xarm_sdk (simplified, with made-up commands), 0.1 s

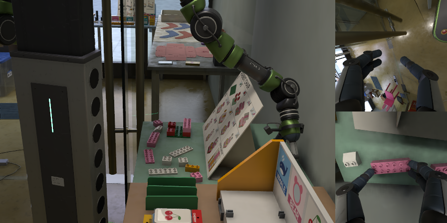R 77 -724 800, 0 0 -100, 91 42 0, 75, tips 0 -47 145, 12 46 147, -12 45 146. L 336 167 946, 52 -11 -85, -83 18 -53, 41, tips 0 29 145, 12 -28 147, -12 -28 147. Base. Camera -1147 -645 1436, 89 25 -37, 27 -96 2
right.set_servo_cartesian([77.1, -723.7, 800.5, 179.8, 0.0, 114.9])
right.set_gripper_position(507)
right.move_thumb(0.0, -46.8, 145.2)
right.move_index(11.5, 45.5, 146.8)
right.move_middle(-11.5, 45.4, 146.5)
left.set_servo_cartesian([335.6, 167.0, 946.2, -147.8, 0.0, -102.0])
left.set_gripper_position(273)
left.move_thumb(0.0, 29.2, 145.4)
left.move_index(11.5, -28.4, 146.6)
left.move_middle(-11.5, -28.4, 146.6)
base.move(0.0, 0.0, 0.0)

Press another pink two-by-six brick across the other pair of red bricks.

right.set_servo_cartesian([77.3, -724.2, 795.0, 179.8, 0.0, 114.9])
right.set_gripper_position(506)
right.move_thumb(0.0, -46.6, 145.2)
right.move_index(11.5, 45.2, 146.8)
right.move_middle(-11.5, 46.1, 146.8)
left.set_servo_cartesian([335.7, 166.9, 946.2, -147.8, 0.0, -102.0])
left.set_gripper_position(275)
left.move_thumb(0.0, 29.5, 145.6)
left.move_index(11.5, -28.9, 146.2)
left.move_middle(-11.5, -28.9, 146.2)
base.move(-0.1, -0.1, 0.0)
